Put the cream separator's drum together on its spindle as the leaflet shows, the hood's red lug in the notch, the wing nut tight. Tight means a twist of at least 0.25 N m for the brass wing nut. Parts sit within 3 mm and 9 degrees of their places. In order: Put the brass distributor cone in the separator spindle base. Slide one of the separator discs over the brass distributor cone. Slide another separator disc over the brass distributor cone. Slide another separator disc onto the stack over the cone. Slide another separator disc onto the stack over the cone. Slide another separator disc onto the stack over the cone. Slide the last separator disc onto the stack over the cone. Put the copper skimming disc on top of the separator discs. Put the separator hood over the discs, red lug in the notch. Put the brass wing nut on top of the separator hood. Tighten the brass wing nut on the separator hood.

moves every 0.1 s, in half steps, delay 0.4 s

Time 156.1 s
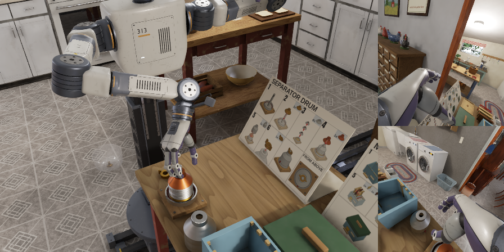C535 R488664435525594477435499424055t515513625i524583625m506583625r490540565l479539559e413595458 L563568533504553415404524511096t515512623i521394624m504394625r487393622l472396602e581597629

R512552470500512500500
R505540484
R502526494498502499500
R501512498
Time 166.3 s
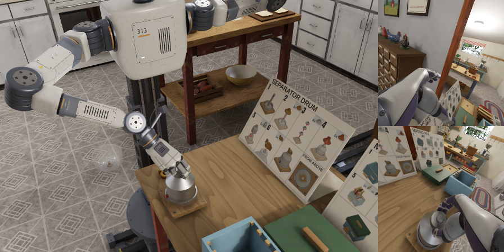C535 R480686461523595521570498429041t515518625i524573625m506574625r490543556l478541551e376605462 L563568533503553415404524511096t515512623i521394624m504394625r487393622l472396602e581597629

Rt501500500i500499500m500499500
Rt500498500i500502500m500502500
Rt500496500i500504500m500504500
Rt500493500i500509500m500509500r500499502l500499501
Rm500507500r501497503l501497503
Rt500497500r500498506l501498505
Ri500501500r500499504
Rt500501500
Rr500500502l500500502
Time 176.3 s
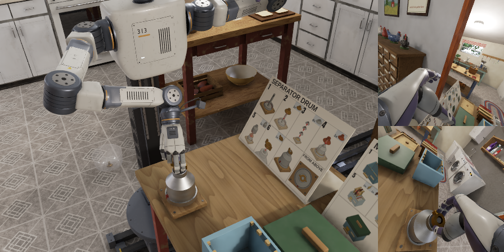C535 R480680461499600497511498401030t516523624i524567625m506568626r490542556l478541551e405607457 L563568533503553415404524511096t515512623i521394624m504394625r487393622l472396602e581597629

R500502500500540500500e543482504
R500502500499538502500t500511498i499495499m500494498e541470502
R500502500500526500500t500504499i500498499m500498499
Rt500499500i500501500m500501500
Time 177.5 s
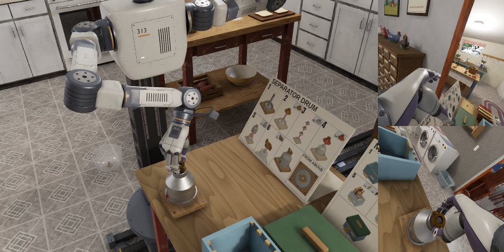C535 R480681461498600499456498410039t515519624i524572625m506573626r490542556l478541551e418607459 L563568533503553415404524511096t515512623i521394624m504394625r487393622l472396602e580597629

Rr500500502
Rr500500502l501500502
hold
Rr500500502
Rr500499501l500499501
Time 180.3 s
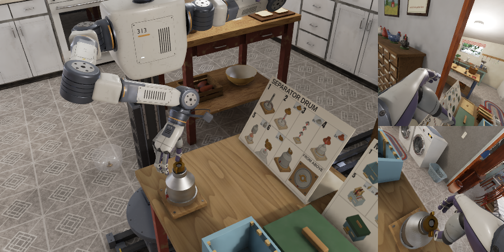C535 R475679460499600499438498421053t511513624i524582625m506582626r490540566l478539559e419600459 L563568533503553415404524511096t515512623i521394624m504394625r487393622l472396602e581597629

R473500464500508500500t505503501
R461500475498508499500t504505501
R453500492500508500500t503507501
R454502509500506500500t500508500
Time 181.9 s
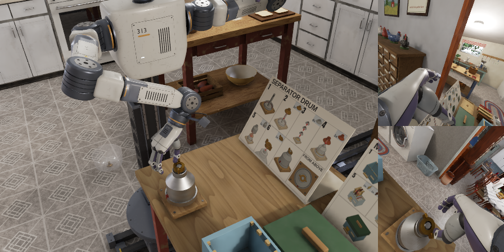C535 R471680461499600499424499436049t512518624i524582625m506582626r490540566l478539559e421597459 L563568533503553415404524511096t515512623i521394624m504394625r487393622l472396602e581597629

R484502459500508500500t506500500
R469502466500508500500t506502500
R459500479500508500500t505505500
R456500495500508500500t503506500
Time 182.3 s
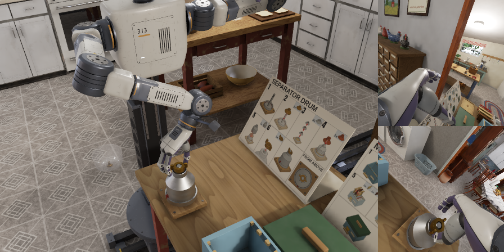C535 R479680458499600499420498440057t510510624i524582625m506582626r490540566l478539559e427597461 L563568533503553415404524511096t515512623i521394624m504394625r487393622l472396602e581597629

R455500514500508500500t501507500
R463502529500506500500t498507500
R474502540500506500500t495506500
R490502546499506502500t494504500
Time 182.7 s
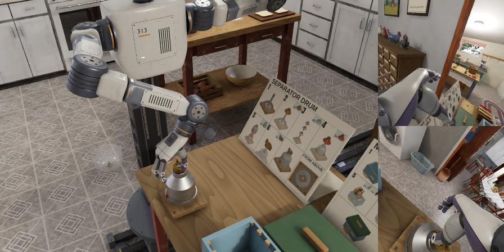C535 R474680450499600500417499445061t517506624i524582625m506582626r490540566l478539559e422597459 L563568533503553415404524511096t515512623i521394624m504394625r487393622l472396602e581597629

R506500546499508502500t493502500
R524500541502508501500t494499500
R537500531502506501500t495497500e542504508
R542502515500506500500t496495500e547490511
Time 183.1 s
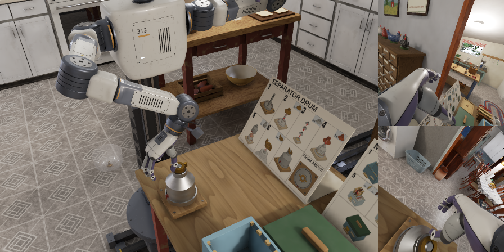C535 R467680453499600499414499448055t520512624i524582625m506582626r490540566l478539559e417596458 L563568532503553415404524511096t515512623i521394624m504394625r487393622l472396602e581597629

R544502497500506500500t498494500e546484513
R538500481500508500500t500493500e536492511 Le500500500
R529500466500508500500t502494500
R516500463500508500500t504495500
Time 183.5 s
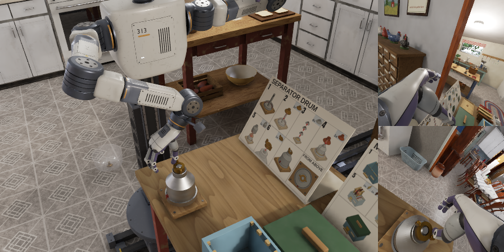C535 R470680462498600500411498454049t514518624i524582625m506582626r490540566l478539559e422597459 L563568533503553415404524511096t515512623i521394624m504394625r487393622l472396602e581597629

R503502469
R501502484t506499501
R504502505498502499500
R511504519t505502501
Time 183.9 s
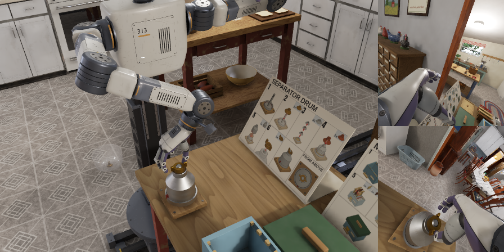C535 R477680460498600500409498458055t510512624i524582625m506582626r490540566l478539559e430596462 L563568533503553415404524511096t515512623i521394624m504394625r487393622l472396602e581597629

R514508523t504503500
R510510518t500503500
Rt498502500
R501502503
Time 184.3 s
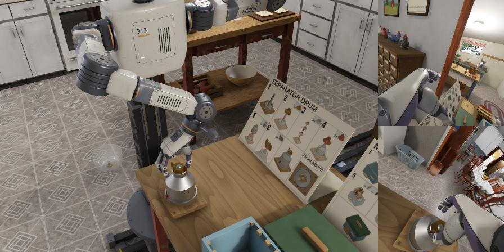C535 R478680457498600499408498460059t514508624i524582625m506582626r490540566l478539559e430597462 L563568533503553415404524511096t515512623i521394624m504394625r487393622l472396602e581597629

hold
hold
Rt500504500i500495500m500494500
hold
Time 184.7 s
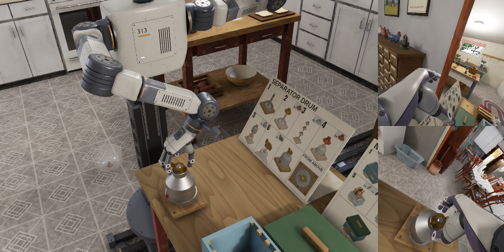C535 R480682460499600499408498461055t516511625i524582625m506582626r490540566l478539559e432598462 L563568533503553415404524511096t515512623i521394624m504394625r487393622l472396602e581597629

Rt500504500i500495500m500494500
Rt500504500i500495500m500494500
Rt500504500i500495500m500494500
Rt500505500i500495500m500494500
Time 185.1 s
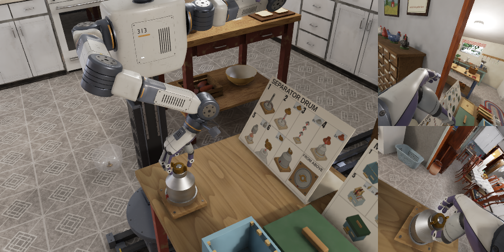C535 R480682460499600499408498461051t515513625i524579625m506578626r490540566l478539559e433598462 L563568533503553415404524511096t515512623i521394624m504394625r487393622l472396602e581597629

Rt500505500i500495500m500494500
Rt500505500i500495500m500499500
Rt500505500i500495500m500500499
Rt500501499i500495500
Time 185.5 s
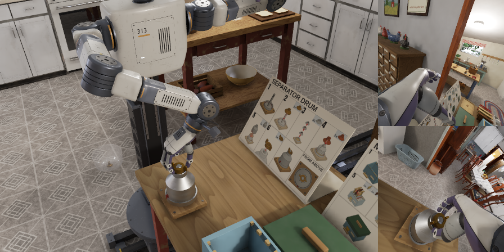C535 R480682460499600499408498461040t515517625i524574625m506572626r490540566l478539559e433598462 L563568533503553415404524511096t515512623i521394624m504394625r487393622l472396602e581597629

Ri500497500
Rt500514497i499494498m500492498r500500499l501501499
Rt502527493i498489497m500487496r500500497l501501497
Rt503535488i497485495m499483494
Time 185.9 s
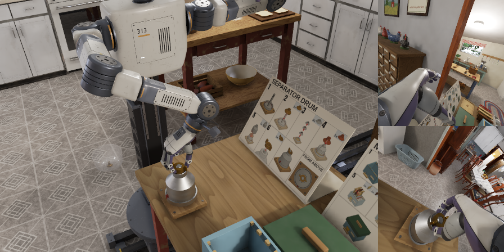C535 R480682460499600499408498461032t515522625i524567626m506570626r490540566l478539559e433598462 L563568533503553415404524511096t515512623i521394624m504394625r487393622l472396602e581597629

R500500500500502500500i497485495r500500497l501500497
R498500499502514501500i498484494m499483493r500500497
R497500501502528501500l500500498
R497500501500536500500r500500497l500500498
R497498501500538500500
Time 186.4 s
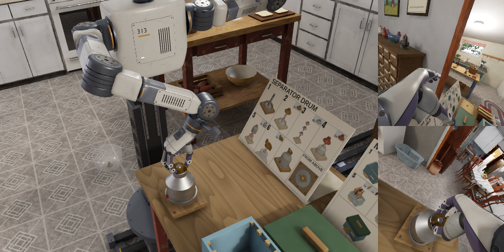C535 R480682460499600499408498461028t516525624i524566625m506569625r490540564l479540557e433598462 L563568533503553415404524511096t515512623i521394624m504394625r487393622l472396602e581597629

R497498501500540500500i497486495r500501497l500501498
R496500502500540500500
R498498503500538500500
R498498503500538500500t506533488r500501498l500501498
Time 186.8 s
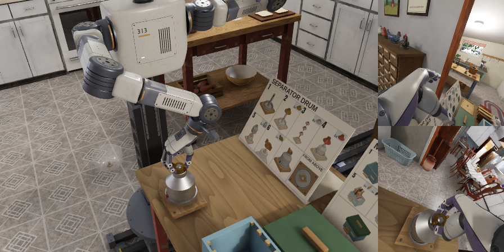C535 R480682460498600500404498473027t514525624i525565625m506569625r490540561l479540555e433600463 L563568533503553415404524511096t515512623i521394624m504394625r487393622l472396602e581597629

R498498503500538500500
R498498503500538500500
R498498503500540500500t508533488i497486495r500502499
R498498503500540500500
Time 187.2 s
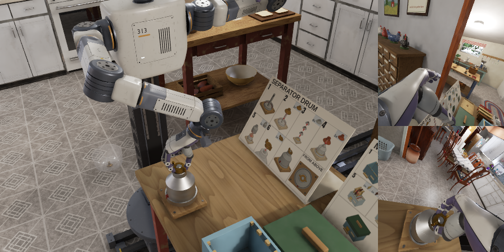C535 R480682460499600500400499502027t513525624i524565625m506569625r490541558l478541553e433602462 L563568532503553415404524511096t515512623i521394624m504394625r487393622l472396602e581597629

R498498503502540501500
R498498506502540501500
R500498507500540500500t512533488
R500498507500540500500
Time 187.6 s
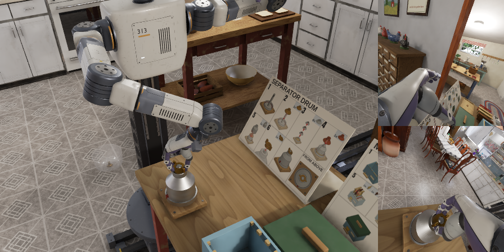C535 R480682460499600500404499528026t511525624i524564625m506569625r490542556l478541551e432605462 L563568532503553415404524511096t515512623i521394624m504394625r487393622l472396602e581597629

R500498507500540500500
R502498508500538500500t516533488i498488496m499481493
R502498508500526500500t519533488
Rt521534487i497490496
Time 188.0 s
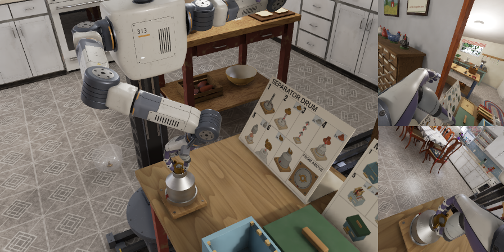C535 R479682459498600501413498550026t509525624i524563624m506569625r490543556l478541551e430607462 L563568532503553415404524511096t515512623i521394624m504394625r487393622l472396602e581597629

Rt523534487
hold
Rt525534486i497489496m497480492
Rt513518496i499494498m498490497
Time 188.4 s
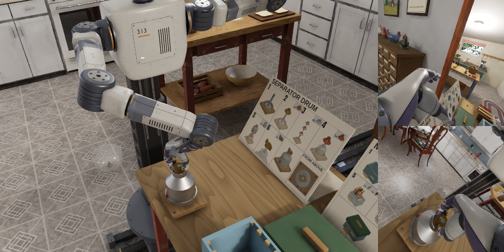C535 R479682459498600501428498570025t505526623i525561624m508570625r490543556l478541551e427608461 L563568532503553415404524511096t515512623i521394624m504394625r487393622l472396602e581597629

Rt499500500i500499500m500499500
Rt500498500i500502500m500502500
Rt501497500i500505500m500505500
Rt504491500i500512501m499511500r500499502l500499501
Rt509487500i501518500m499515499r500497503l501498505
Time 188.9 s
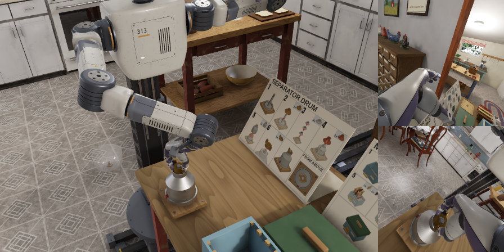C535 R479682459498600501428498570026t505525623i524561624m509570625r490543556l478541551e427608461 L563568532503553415404524511096t515512623i521394624m504394625r487393622l472396602e581597629

Rt511488500i499513500m498514499r500498506l501498505
R502500501t509495500i499506500m496508499r500499504l500499503
Rt504501501m498497501l500500504
Rt500503501m499493501r500500502
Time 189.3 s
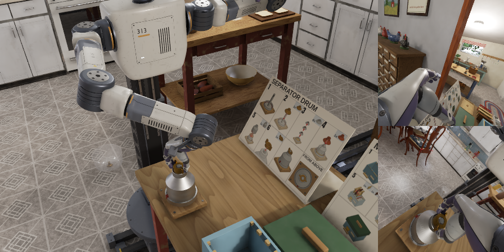C535 R479682460498600501430498571042t506518623i524571625m509578626r490542557l478541551e427608461 L563568532503553415404524511096t515512623i521394624m504394625r487393622l472396602e581597629

Rt499503501
Rt500503500r500500502l500500502
R500492500i500499500r500500503
R500478500t501508499i500496500m500496499r500500501l501500500
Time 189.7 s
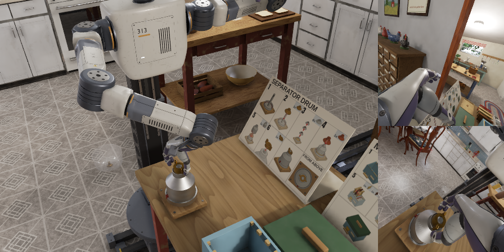C535 R479682460498600501430498571058t516510624i524580625m506585625r490540562l478539557e427608461 L563568533503553415404524511096t515512623i521394624m504394625r487393622l472396602e581597629

R500462500500498500500t501514499i500494500m500493499r500501498l501500497
R500448500499494502500i499494500r500500497
R497440501494486506500t500511499m500493499r500500497e508448503
R496440500489476510500t499493500i500506500m500503500r500500502l500500502e517436506
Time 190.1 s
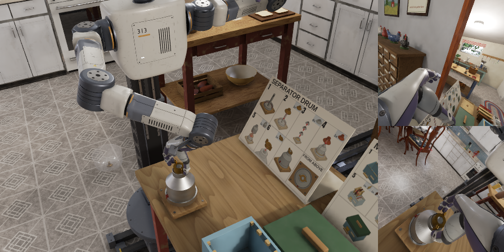C535 R479681460498600501430498571055t515511624i524580625m506582626r490540564l478539560e427608461 L563568533503553415404524511096t515512623i521394624m504394625r487393622l472396602e581597629

R493444496486468510500t499490501r500500502l500500502e521436508
R490446489486466510500e513444509
R484450485485468509500r499500502l500500501
R477454481485468509500
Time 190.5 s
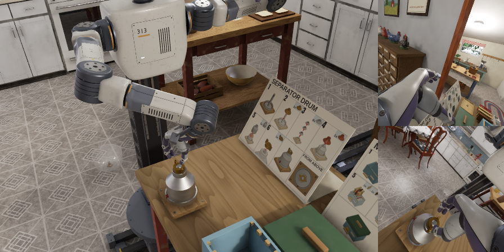C535 R479671460496600498425498567036t516523623i523573625m506575625r491541562l479539557e427602460 L563568533503553415404524511096t515512623i521394624m504394625r487393622l472396602e581597629

R473456478485468509500
R472456477483466508500r500500501e488450507
R473458478483468508500e487436513
R475460479482470505500e489432517
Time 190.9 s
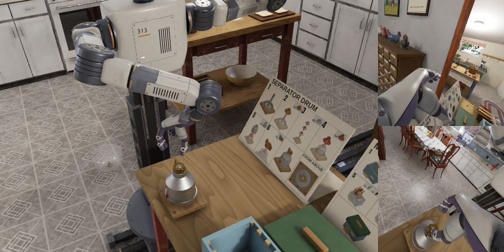C535 R476660457491599486412499548051t515514624i523580625m506580625r490540565l479539559e429590462 L563568533503553415404524511096t515512623i521394624m504394625r487393622l472396602e581597629

R477464481485474505500e489438517
R482472484492484502500e489454514
R488482490497492501500e492472509
R494492494
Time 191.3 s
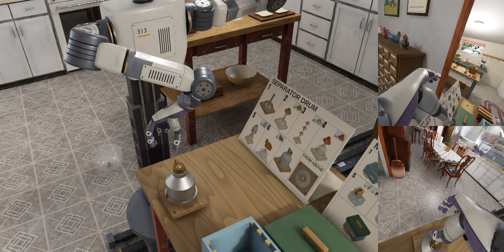C535 R470651452491596473404498527052t515513625i523580625m506580625r490540566l479539559e426579463 L563568533503553415404524511096t515512623i521394624m504394625r487393622l472396602e581597629

hold
hold
hold
hold
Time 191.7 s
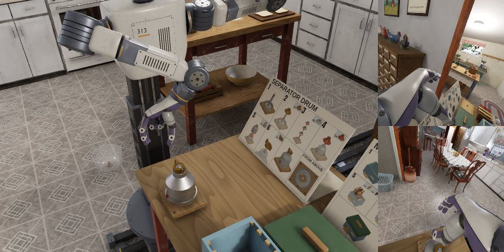C535 R467646449493594467401499516052t515513625i523580625m506580625r490540566l479539559e424569466 L563568533503553415404524511096t515512623i521394624m504394625r487393622l472396602e581597629

hold
hold
hold
hold
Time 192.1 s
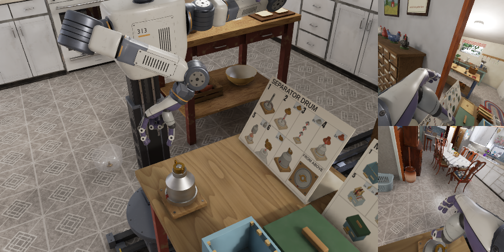C535 R467646449493594467401498516052t515513625i523580625m506580625r490540566l479539559e424569466 L563568533503553415404524511096t515512623i521394624m504394625r487393622l472396602e581597629

hold
hold
hold
hold
